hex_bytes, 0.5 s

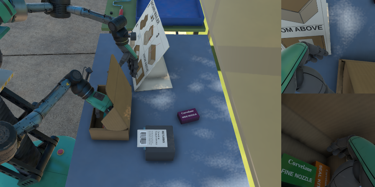R -131 803 568, 11 98 -19, 97 -15 -21, 88, tips 15 -5 125, 21 98 126, 4 98 125, -13 99 122, -27 95 107. L -72 744 765, -32 78 -54, -73 -57 -38, 96, tips 15 10 123, 21 -104 125, 4 -105 125, -13 -105 122, -28 -103 103. Base. Camera 876, 0 76 65, 100 0 0

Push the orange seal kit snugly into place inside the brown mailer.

78A8149338DE5E955F15E800800800800800800800800800800800800800800800800800800800800800004800800800800800800800800800800800800800800800800800800
